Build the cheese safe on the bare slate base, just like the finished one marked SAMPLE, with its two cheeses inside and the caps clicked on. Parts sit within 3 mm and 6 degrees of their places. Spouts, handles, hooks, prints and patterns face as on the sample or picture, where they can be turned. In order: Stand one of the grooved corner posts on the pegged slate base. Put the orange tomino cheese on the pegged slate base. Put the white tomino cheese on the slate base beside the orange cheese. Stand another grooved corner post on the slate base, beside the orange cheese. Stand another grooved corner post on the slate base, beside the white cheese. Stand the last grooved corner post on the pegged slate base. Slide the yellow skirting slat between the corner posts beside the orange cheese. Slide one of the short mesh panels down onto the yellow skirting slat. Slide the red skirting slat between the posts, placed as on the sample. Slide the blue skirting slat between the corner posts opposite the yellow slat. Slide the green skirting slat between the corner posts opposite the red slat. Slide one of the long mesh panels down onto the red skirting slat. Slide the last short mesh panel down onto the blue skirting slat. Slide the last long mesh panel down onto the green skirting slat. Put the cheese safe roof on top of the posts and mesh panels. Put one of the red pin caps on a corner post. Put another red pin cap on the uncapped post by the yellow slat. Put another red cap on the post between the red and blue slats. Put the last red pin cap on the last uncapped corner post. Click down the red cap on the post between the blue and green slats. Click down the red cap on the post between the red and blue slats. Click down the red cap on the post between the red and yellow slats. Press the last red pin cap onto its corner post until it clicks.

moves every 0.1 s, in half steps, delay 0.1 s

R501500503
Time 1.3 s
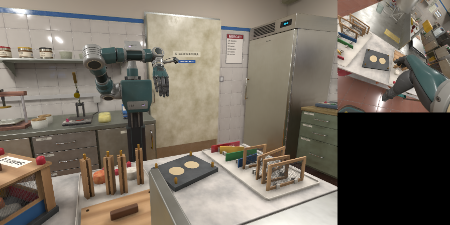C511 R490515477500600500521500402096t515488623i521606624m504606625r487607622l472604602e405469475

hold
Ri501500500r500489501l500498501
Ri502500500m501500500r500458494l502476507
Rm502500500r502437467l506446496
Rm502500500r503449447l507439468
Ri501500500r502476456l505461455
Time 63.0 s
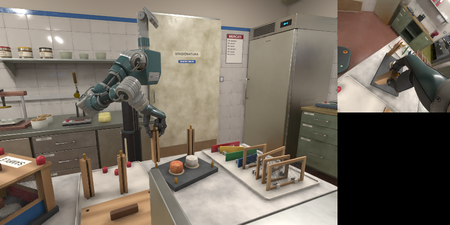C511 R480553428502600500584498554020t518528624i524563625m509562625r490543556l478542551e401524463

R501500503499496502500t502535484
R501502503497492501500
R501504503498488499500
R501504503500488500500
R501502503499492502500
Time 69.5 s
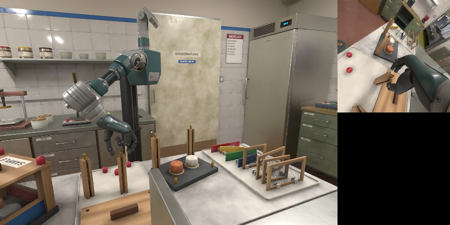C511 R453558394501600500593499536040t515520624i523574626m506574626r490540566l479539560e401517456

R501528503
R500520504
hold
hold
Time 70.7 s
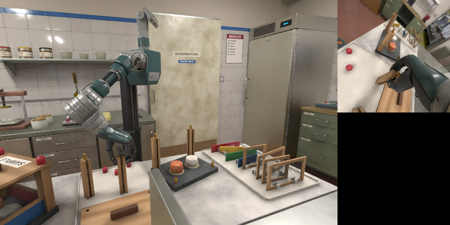C511 R453565394501600500593499536024t515526624i524564626m506565626r490540566l479539560e402519457

Rt501514496i499493497m500495497r500500499l500501499
Rt503528490i498487495m500489494r500500497l500500498
R501496503t504537485i497482493m499484492l501500497
R500484504r500500497l501500497
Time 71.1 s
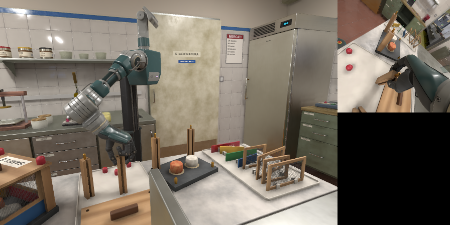C511 R453565394501600500593499536020t515527624i524562625m506563625r490540565l479539559e402519457

R500470504i497481493r500500497
R500458504r500500497l500500498
R501452503r500500497l500500498
R501460503
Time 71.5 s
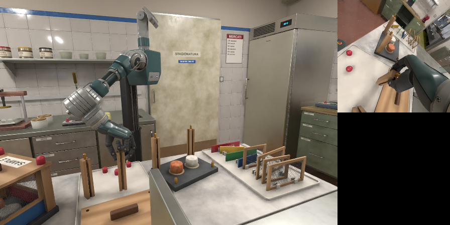C511 R453560394501600500593499536019t515529624i522563626m505562625r490540561l479539555e401518457

R499472502r500501497l500501498
hold
R501494503
Rt503534485r500501498l500501498
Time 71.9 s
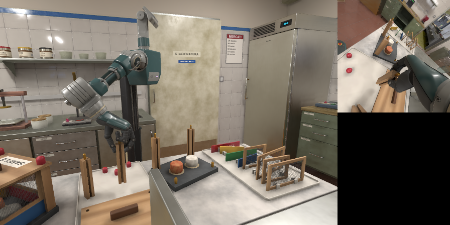C511 R453554394501600500593499536019t515529624i522563626m505562625r490540559l479540553e401516456

hold
R500496504
R506482506r499502499l500501499
R515468509500504500500
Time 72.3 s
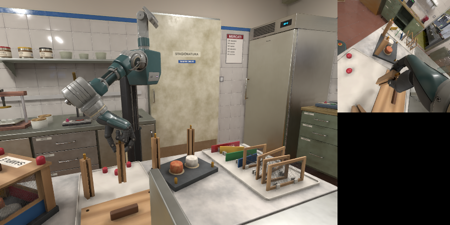C511 R453553394501600500593499536019t515529624i522563626m505563625r490541556l478541551e401516456

R539462517500512500500
R562466526500520500500
R576472532500530500500
R583478534500536500500
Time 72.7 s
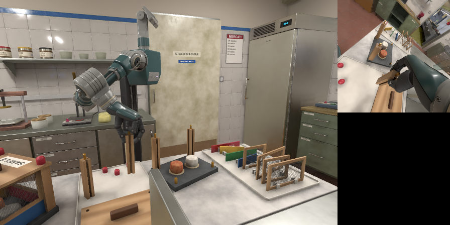C511 R463546398501600500597499525019t515529624i522563626m505563625r490543556l478542551e401517456

R584484535500538500500
R584490535501540498500
R586492536501540498500
R586494536501538498500
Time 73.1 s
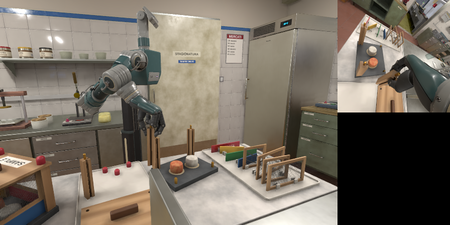C511 R481543405500600501600500497019t515529624i522563626m505563625r490543556l478542551e404521458

R586494536501538498500
R586496536501540498500
R584496535500540500500
R584496535500540500500
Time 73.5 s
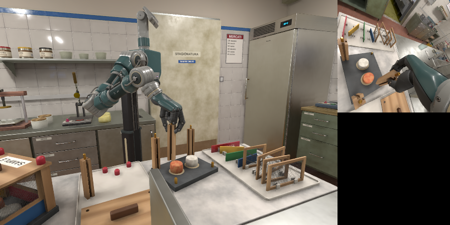C511 R500543412501600501595500468019t515529624i522563626m505563625r490543556l478542551e411524457

R584500535499540497500
R586502536499538497500
R585504537501538498500t502533486
R583506536501540498500
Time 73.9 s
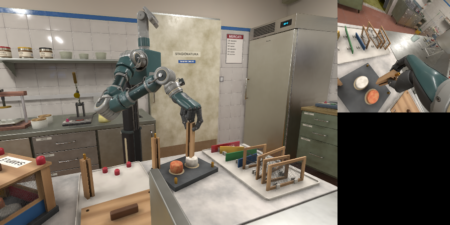C511 R519543419502600501582499443019t515529624i522563626m505563625r490543556l478542551e424528455

R583510534499538497500
R578516533498534499500
R565526528500526500500
R551534524500516500500
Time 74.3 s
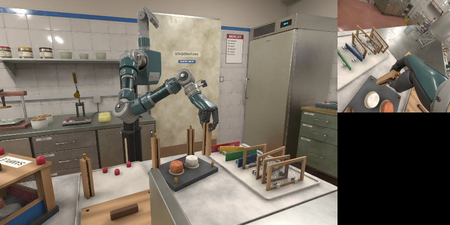C511 R537546426503600501564499423019t514529624i522562626m505563625r490543556l478542551e444534458

R527534514498508499500
R508526507
R498514503
hold
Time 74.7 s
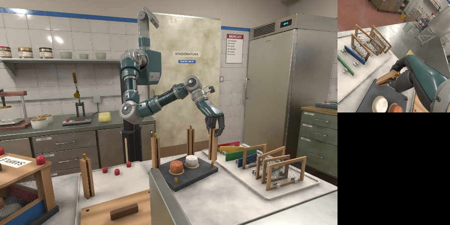C511 R542553428503600501559499419019t514529624i522562626m505563625r490543556l478542551e450536462

hold
hold
hold
hold
hold
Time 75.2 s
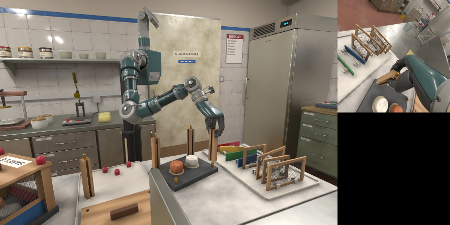C511 R542553428503600501559499420019t514529624i522562626m505563625r490543556l478542551e450537463

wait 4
R498502503500504500500
R498504503500506500500
R498506503498504499500t504533486
R498504503498504499500
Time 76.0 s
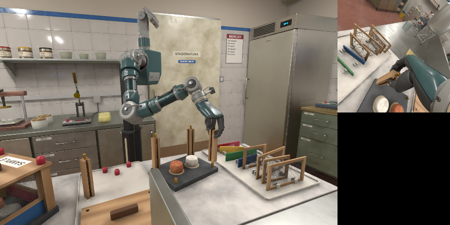C511 R542554428503600501557499418019t514529624i522562626m505563625r490543556l478542551e450537463

R498506503
R498510503
R498514503
R496516502
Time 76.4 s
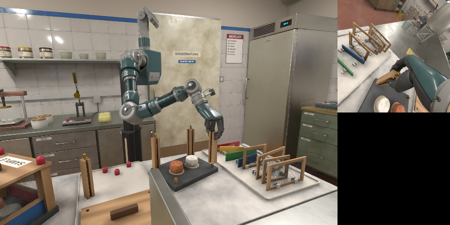C511 R542556428504600500556498417019t514529624i522562626m505563625r490543556l478542551e450538464

R495520504
R496524502
R498528503
R498532503
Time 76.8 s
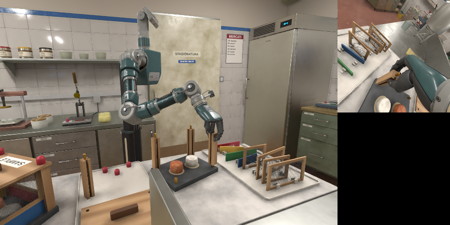C511 R542558427505600500556497417019t514529624i522562626m505563625r490543556l478542551e449538465

R498534503
R497534505
hold
hold
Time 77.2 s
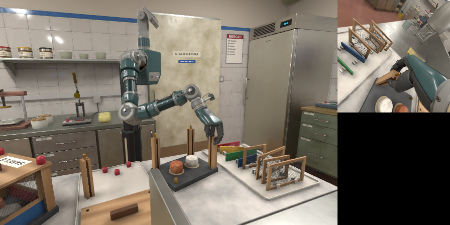C511 R542561428505600500556497417019t514529624i522562625m505563625r490543556l478542551e448539466

hold
R498506503
R501498503
R501496503
hold
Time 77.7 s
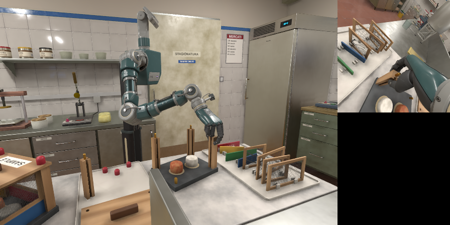C511 R542561427504600500556498417019t514529624i522562626m505563625r490543556l478542551e449539466

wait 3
Rt504526491i499485495m500487495
R498498503t501509498i500495499m500496499
R498500503t500499500i500501500m500501500
Rt500499500i499501500
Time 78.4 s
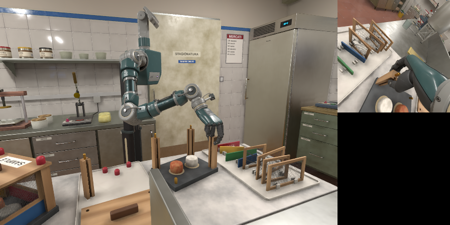C511 R542561428504600500556498417021t514528624i523563626m505563626r490543556l478542551e448539466

Rt500499500i499502500m500502500
Rt500499500i499502500m500502500
Rt500495499i500506499m500505499r500499501l500499501
Rt501494500i501506500m500506500r500499502
Rt501496500m501504500r500498506l500499504
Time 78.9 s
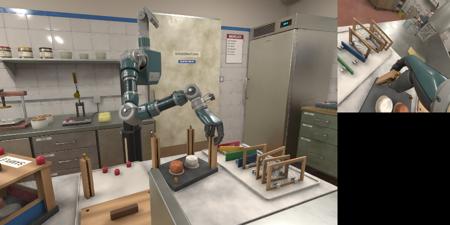C511 R542561428504600500556498417027t514525624i522567626m505567625r490543556l478542551e448539466

Rt501499501i501502500m501502500r500499504l501497505
Rr501497505l501498506
R500496504t500501500r500498503l501499504
R500482504i501500500r500499503l501501503
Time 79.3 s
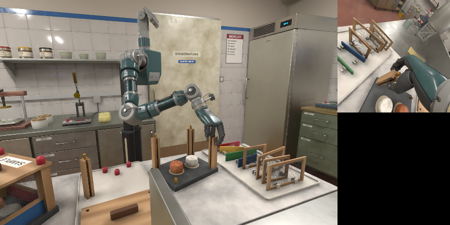C511 R542561428504600500556498417035t515521624i523571626m506571625r490540561l478539556e448539466

R501466503t500498500i501503500m500503500l501500502
R499454502r500500502
R496454502r500501502l500500501
R485464498
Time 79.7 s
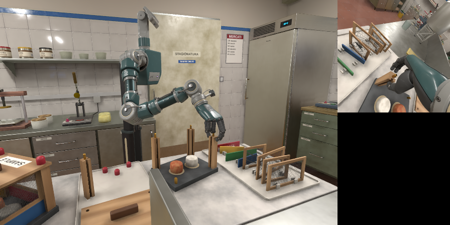C511 R542555428504600500556498417038t515520624i524573626m506573625r490539565l479539559e450538464

R469476493
R446484486500498500500
R425486478500496500500
R409488473500496500500
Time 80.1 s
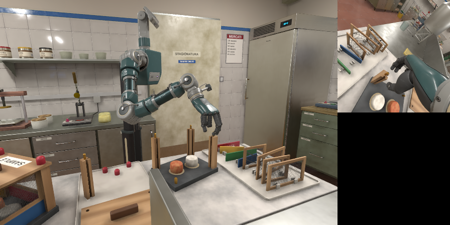C511 R536550426504600500556498417040t515520624i524574626m506574625r490540566l479539560e445537462

R401490470502494501500
R398492471501492503500
R398492471499492502500
R398494471500494500500
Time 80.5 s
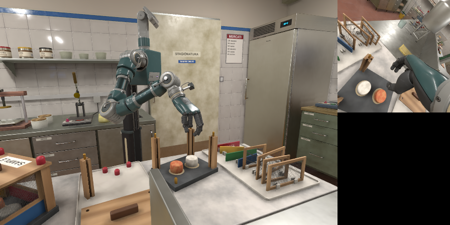C511 R515548419503600501560499420040t515520624i524574626m506574625r490540566l479539560e426533461

R398494471500494500500
R399494469499494502500
R399494469501492503500
R397496470501492503500
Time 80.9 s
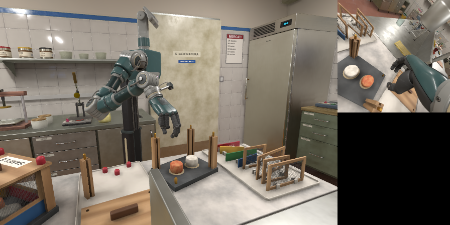C511 R493547412503600500564498423040t515520624i524574626m506574625r490540566l479539560e407529465

R397498470499494502500
R397498470499494502500
R398496468499494502500
R399498469499494502500
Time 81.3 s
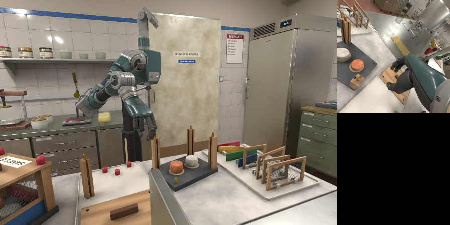C511 R470546404502600500568499427040t515520624i524574626m506574625r490540566l479539560e394527472

R399498469499494502500
R399500469501492503500
R399502469501492503500
R403502472499494502500
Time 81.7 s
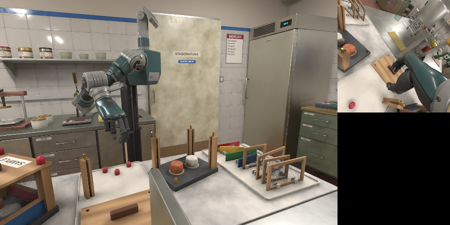C511 R448546397501600500572499430040t515520624i524574626m506574625r490540566l479539560e387524478

R409504473499496502500
R425506478
R443508482500498500500
R467512489
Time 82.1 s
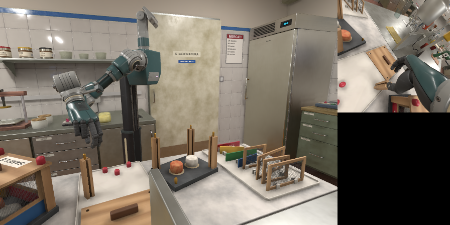C511 R428547391501600500574500433040t515520624i524574626m506574625r490540566l479539560e384521479

R486514496
hold
hold
R503500502
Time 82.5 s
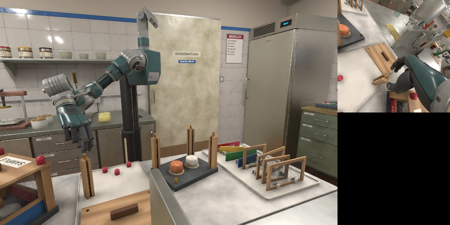C511 R423549389501600500575499433040t515520624i524574626m506574625r490540566l479539560e383521480

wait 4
R503500502
hold
hold
hold
R503510502
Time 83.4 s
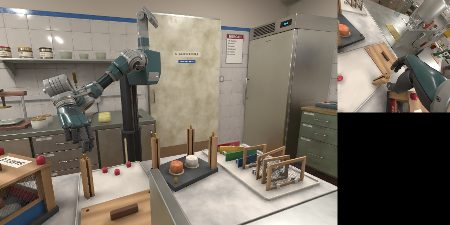C511 R424550389501600500575499433040t515520624i524574626m506574625r490540566l479539560e384521480

R504526500
R502540501
R502548501
R501548503
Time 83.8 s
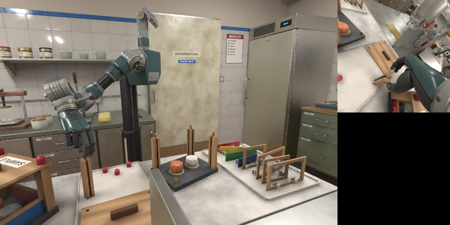C511 R424555389501600500575499433040t515520624i524574626m506574625r490540566l479539560e385523480

R501542503
R501530503
R502518501
R503510502
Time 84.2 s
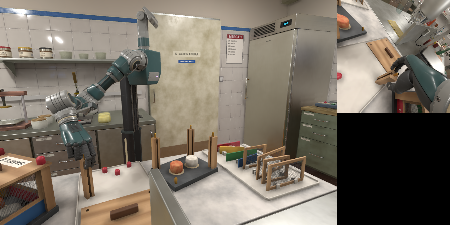C511 R424564389501600500574499433040t515520624i524574626m506574625r490540566l479539560e386526482

hold
R501498503
Rt500504500i500497500m500497500
Rt500506500i500495500m500495500
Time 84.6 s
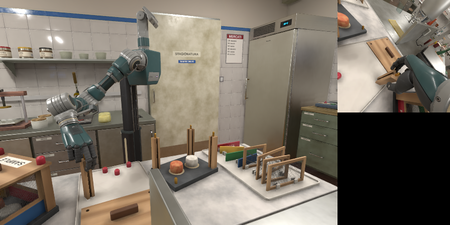C511 R424565389501600500575499433040t515520624i524574626m506574625r490540566l479539560e387526482

Ri500495500
Rt500505500i500494500m500495500
Rt500504500i500494500m500495500
Rt500504500i500494500m500495500
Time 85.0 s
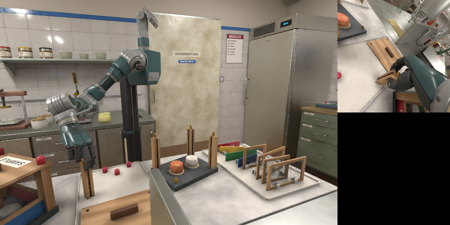C511 R424565389501600500574499433028t515526624i524568626m506569625r490540566l479539560e387526482

Rt500502500i500494500m500495500
Rt501507498i499496499m500498499
Rt502522493i498491496m500492496r500500498l500500498
Rt504534486i497485494m499487493r500500497l501500497
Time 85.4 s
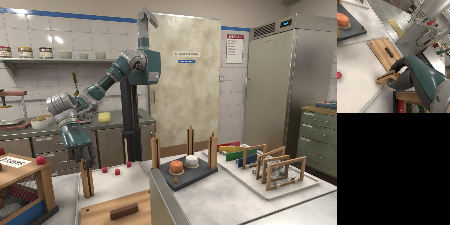C511 R424565389501600500574499433023t515526625i524564626m506565626r490540566l479539560e386526482

Rt504536484i497482493m499484492
R502486501t504535485m499484493r500500497l501501497
R502470501r500500497
R501456503l500500498
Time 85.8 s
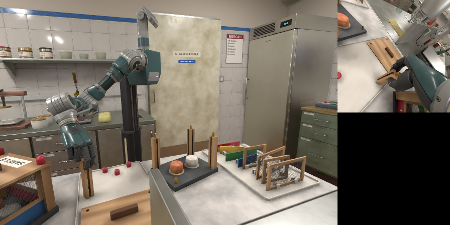C511 R424564389501600500574499433020t515530624i523564625m506564624r490540563l479539557e386526482

R502452504r500500497l500500498
R503460502
R502472501r500501497l500501498
R502486501
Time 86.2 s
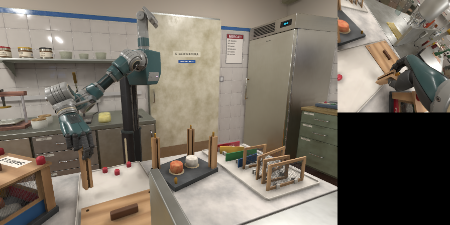C511 R424555389501600500575499433020t515530624i523564625m506564624r490540559l479540554e385523481

hold
Rr500501498l500501498
hold
R502496504
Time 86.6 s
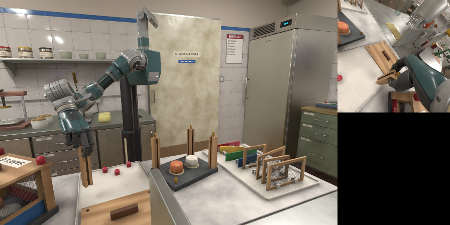C511 R424554389501600500574499433020t515530624i523564625m506564624r490541557l478541552e384523480

R507482504500498500500r499502499
R517468503500494500500
R535462505499486502500
R553466509500476500500
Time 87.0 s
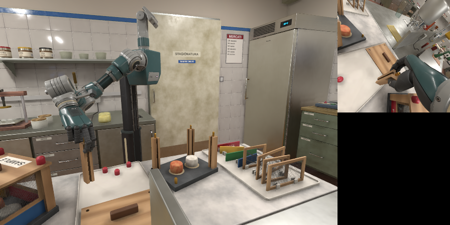C511 R426549389501600500577499436020t515530624i523564625m506564624r490543556l478542551e384522479

R567472510500468500500
R573478511500464500500
R574484510500462500500
R575490511501460498500
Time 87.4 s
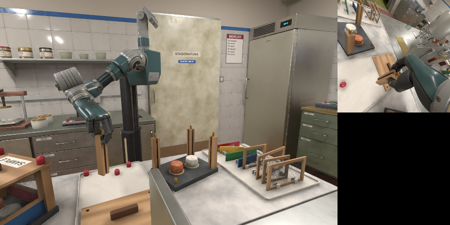C511 R440544391500600500590500456020t515530624i523564625m506564624r490543556l478542551e386518472

R574492512501460498500
R574492512501462498500
R574494512501462498500
R574496512501462498500
